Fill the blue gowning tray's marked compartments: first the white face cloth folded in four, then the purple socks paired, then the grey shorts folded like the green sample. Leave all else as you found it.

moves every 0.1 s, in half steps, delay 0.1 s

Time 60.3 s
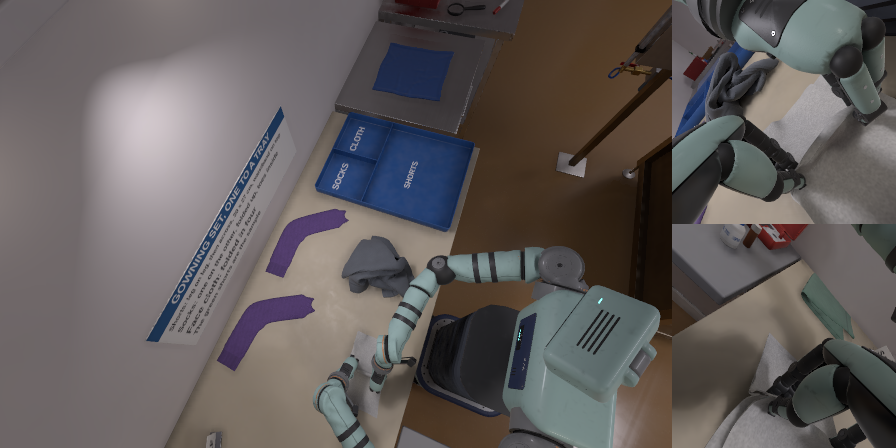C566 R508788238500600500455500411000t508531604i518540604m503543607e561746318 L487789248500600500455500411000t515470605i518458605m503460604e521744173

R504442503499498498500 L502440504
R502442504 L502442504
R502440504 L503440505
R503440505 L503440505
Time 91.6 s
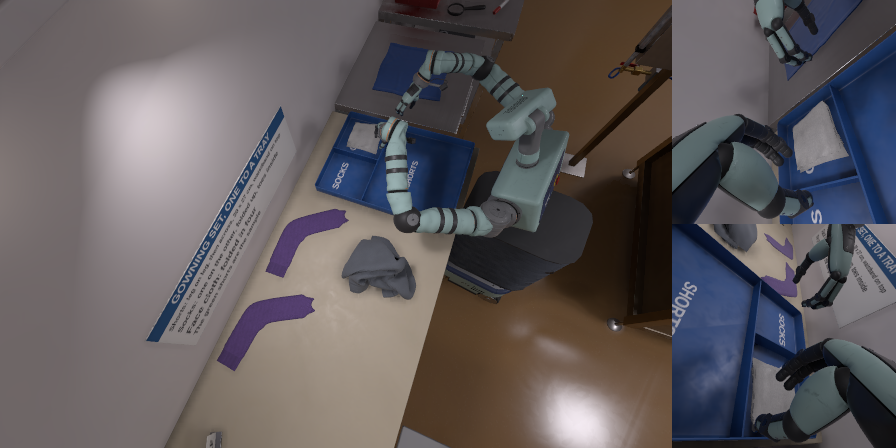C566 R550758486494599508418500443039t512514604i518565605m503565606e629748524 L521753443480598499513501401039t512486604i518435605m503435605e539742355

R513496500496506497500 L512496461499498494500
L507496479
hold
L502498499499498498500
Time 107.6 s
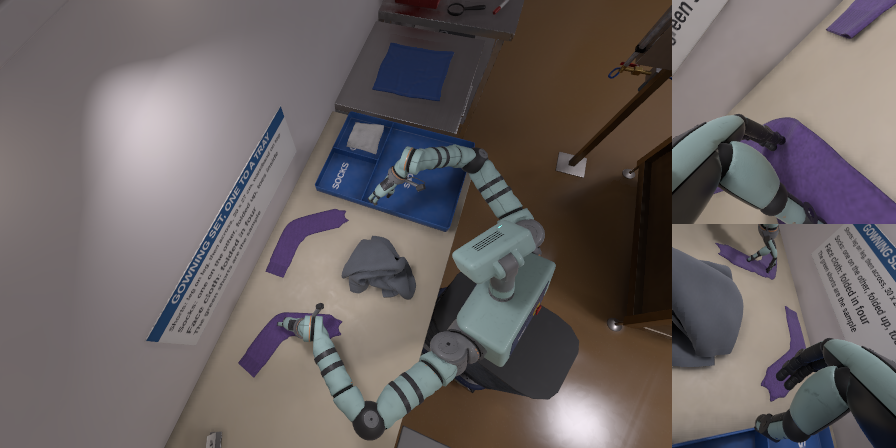C566 R519758386497600508410500457039t512514604i518565605m503565606e602748415 L436798283500600500599500483080t513508604i518414605m504411605e501747216

hold
Lm500501500
Lm500501500
R494498501497500499500 L503492501499502498500m500502500
R481500502495502498500 L503476501
R469502504494504496500 L502460504
R458504505491506495500 L501450506i500498499
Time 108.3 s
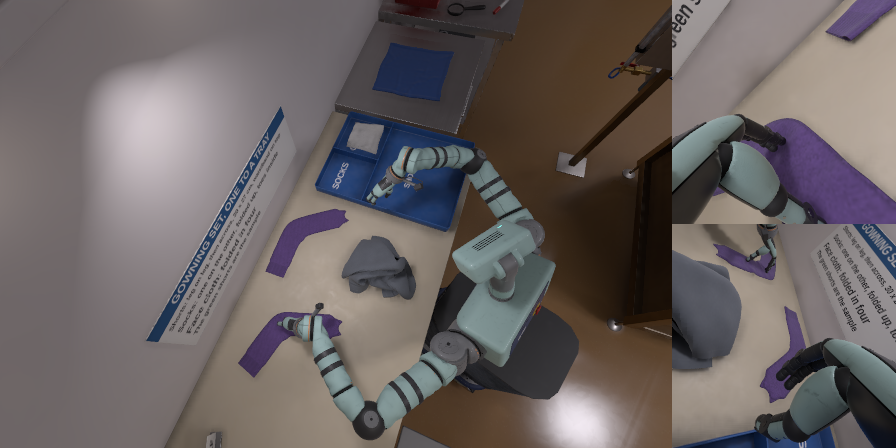C566 R515758387498600505409500458039t512514604i518565605m503565606e598748413 L436795283501600500598499482080t513508604i518415606m504413605e501746216

R453508505490508498500 L500454513498502501500t500497501i500499500
R451512504496506500500 L497464521498504501500t500489502i500503501m500503500
R451512504500506500500i500499500 L493470532500506500500t500496500i500499499m500502500
R453512500501508502500 L488474544500506500500t500498500i500501500m500505500
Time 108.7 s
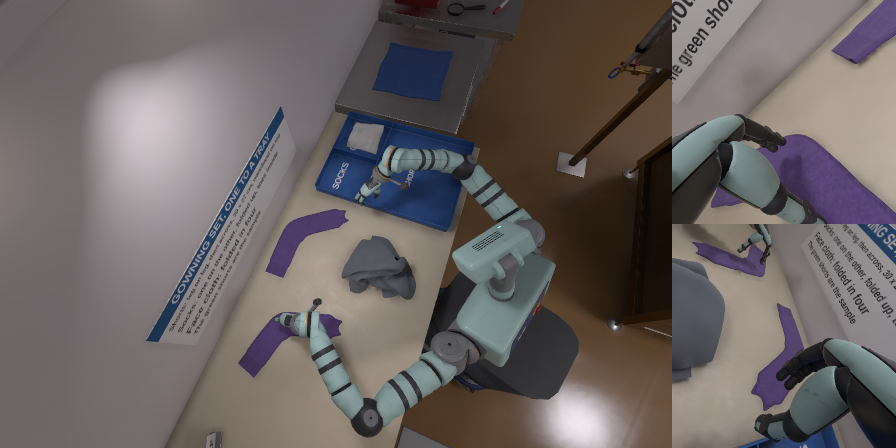C566 R504761387501600500407501462039t512514604i518565605m503566606e589748406 L435786287501600499598499480074t513502605i518417606m504414605e499746220

R456514501501508502500 L482476555501506502500t500499499i500500499m500505500
R456516501501506502500 L479478566501506502500i500499499m500505500
R458518500501506502500 L478482573501506502500t500497500i500503499m500505500
R461520501501506502500 L475486577501506502500t500497500i500503499m500501500
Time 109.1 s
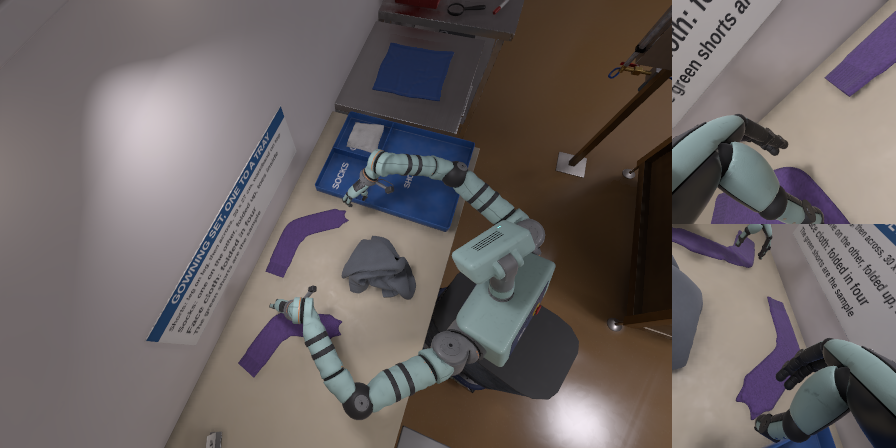C566 R494764388501600500406501467039t512514604i518565605m503566606e581749399 L431782300501600500597499476067t513500605i518420607m504420605e492749233

R462522500501508502500m500499499 L472486576501506502500t500487500i500502500m500504500
R464524500501508502500 L474488575501506502500t500499500i500495499m500502500
R466526499501506502500 L474492570499506503500t500497500i500501499m500505500
R468528498501506502500 L476494565499506503500t500499500i500507499m500505500
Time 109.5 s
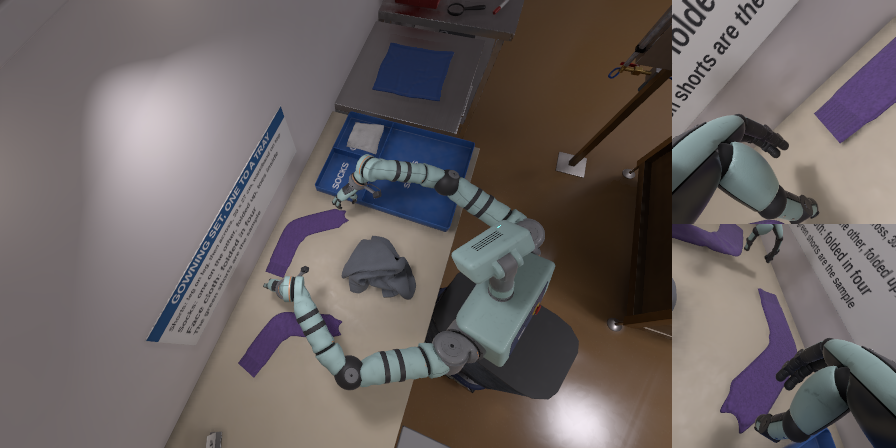C566 R484770388501600499404501472039t512514604i518565605m503565605e574750392 L424780317502600500596498471059t513494605i518421606m504424605e488751251

R468534498501506502500 L475502563501508502500i500509499m500505500
R468542498 L471516563501508502500t500497500i500503500m500505500
R477536498501504502500 L477516549t500497500i500504500m500504500
R493516499 L491508522500502504500t500493500i500506500
